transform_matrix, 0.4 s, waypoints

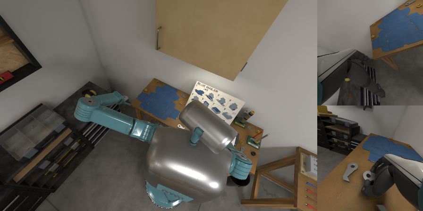R 439 43 2, -43 14 -89, 30 95 0, 16, tips 18 24 107, 18 67 108, 6 43 64. L 285 526 191, -17 -4 -98, -95 -26 17, 96, tips 15 12 123, 21 -106 124, 4 -106 125. Base. Camera -231 89 1149, 54 17 -82, 35 -93 4
right matrix: -0.848 0.304 -0.434 0.439 0.270 0.953 0.139 0.043 0.456 0.000 -0.890 0.002; gripper: 0.016; thumb: 0.018 0.024 0.107; index: 0.018 0.067 0.108; middle: 0.006 0.043 0.064
left matrix: 0.263 -0.950 -0.168 0.285 -0.965 -0.259 -0.043 0.526 -0.003 0.173 -0.985 0.191; gripper: 0.096; thumb: 0.015 0.012 0.123; index: 0.021 -0.106 0.124; middle: 0.004 -0.106 0.125
base: 0.000 0.000 0.000

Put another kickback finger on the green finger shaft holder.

right matrix: -0.730 0.574 -0.371 0.439 0.513 0.819 0.257 -0.007 0.452 -0.003 -0.892 0.051; gripper: 0.001; thumb: 0.017 0.033 0.103; index: 0.019 0.057 0.103; middle: 0.006 0.044 0.062
left matrix: 0.263 -0.950 -0.168 0.285 -0.965 -0.259 -0.042 0.526 -0.003 0.173 -0.985 0.192
